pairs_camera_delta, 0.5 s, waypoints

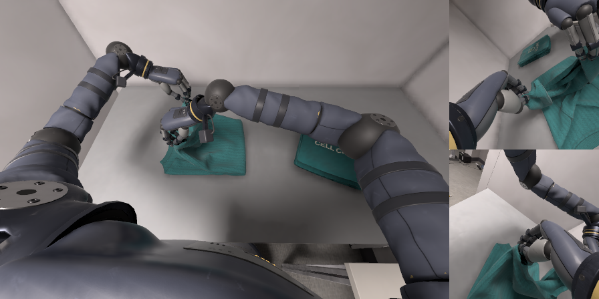R -152 -25 527, -20 52 83, -98 -15 -14, 0, tips 17 48 121, 24 57 126, 4 55 125, -13 49 121, -27 52 110. L -154 -187 629, 31 52 80, -95 16 27, 0, tips 18 -47 121, 20 -59 126, 4 -55 124, -13 -50 121, -27 -52 109. Base. Head 17 57. Camera 601, 0 -54 -84

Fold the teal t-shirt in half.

R: position x=-29 y=+24 z=+44 rotation rx=+0.0 ry=+0.8 rz=-1.1 thumb thumb_x=+3 thumb_y=+27 thumb_z=-17 index index_x=-5 index_y=-25 index_z=-12 middle middle_x=+1 middle_y=-10 middle_z=-5 ring ring_x=+0 ring_y=+0 ring_z=+0 little little_x=+0 little_y=+1 little_z=+0 | L: position x=-30 y=+30 z=+42 rotation rx=+0.0 ry=+3.0 rz=-2.0 thumb thumb_x=+2 thumb_y=-27 thumb_z=-17 index index_x=+0 index_y=+24 index_z=-11 middle middle_x=+1 middle_y=+9 middle_z=-5 ring ring_x=+0 ring_y=+0 ring_z=+0 little little_x=+0 little_y=+0 little_z=+0 | base forward=+0 left=+0 turn_left=+0.0 | head pan=-0.1 tilt=+0.0
